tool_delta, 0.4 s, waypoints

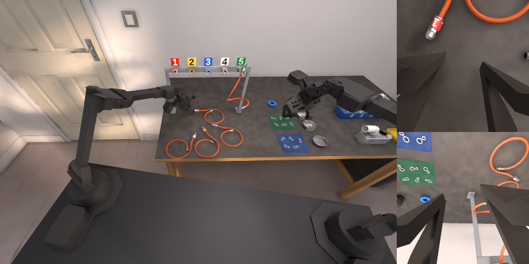R 362 452 495, -11 90 41, -91 7 -40, 40. L -39 633 711, 34 89 29, 30 19 -93, 39. Camera 1504, 0 75 66, 100 0 0

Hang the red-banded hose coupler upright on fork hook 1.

R560496489498516500499 L513451530508503494500
